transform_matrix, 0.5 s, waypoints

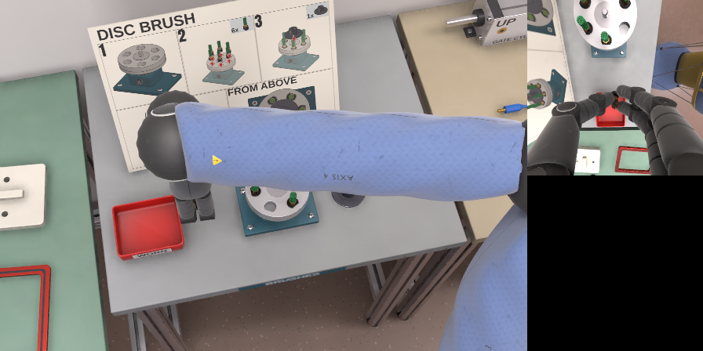R 605 -22 1034, -1 -1 -100, -100 5 1, 3, tips 0 -13 176, 15 11 177, -15 14 178. Base. Camera 161 -58 2098, 40 -7 -92, -18 -98 -1
matrix: -0.051 -0.999 -0.012 0.605 -0.999 0.051 -0.012 -0.022 0.013 0.011 -1.000 1.034; gripper: 0.003; thumb: 0.000 -0.013 0.176; index: 0.015 0.011 0.177; middle: -0.015 0.014 0.178
base: 0.000 0.000 0.000

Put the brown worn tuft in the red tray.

matrix: 0.159 -0.987 -0.008 0.618 -0.987 -0.159 -0.005 0.059 0.003 0.009 -1.000 0.976; gripper: 0.000; thumb: 0.000 -0.012 0.176; index: 0.015 0.010 0.178; middle: -0.015 0.012 0.178
